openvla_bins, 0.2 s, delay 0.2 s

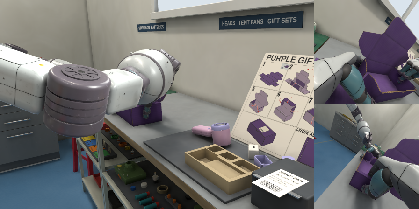R -49 31 1124, -1 90 43, -43 -39 81, 0, tips 23 44 152, 25 68 153, 8 57 76. L -133 5 1313, 42 64 -64, -90 21 -38, 119, tips 21 15 150, 29 -137 149, 6 -131 154. Base. Camera 368, -6 -96 -26

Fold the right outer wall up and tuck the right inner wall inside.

128 128 128 128 128 128 1 128 126 129 127 129 128 128 128 128 128 128 128 128 128 128 245 127 126 128 128 129 128 128 129 128 128 128 128
